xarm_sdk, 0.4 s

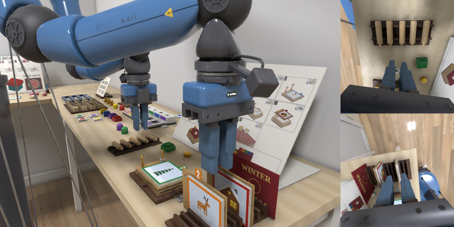R 638 -318 146, 0 0 -100, -75 -66 0, 19. L 416 5 92, -1 0 -100, 82 58 0, 14. Base. Camera 632 -674 317, -18 95 -26, 98 18 -2
right.set_servo_cartesian([637.7, -318.3, 146.1, -179.9, -0.1, -48.8])
right.set_gripper_position(172)
left.set_servo_cartesian([415.9, 5.4, 91.9, -179.7, -0.4, 125.2])
left.set_gripper_position(127)
base.move(0.0, 0.0, 0.0)

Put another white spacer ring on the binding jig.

right.set_servo_cartesian([637.6, -318.3, 146.2, -179.9, -0.1, -48.8])
left.set_servo_cartesian([453.3, -108.3, 89.9, -179.6, 0.1, 129.4])
left.set_gripper_position(104)
base.move(0.0, -0.1, 0.0)
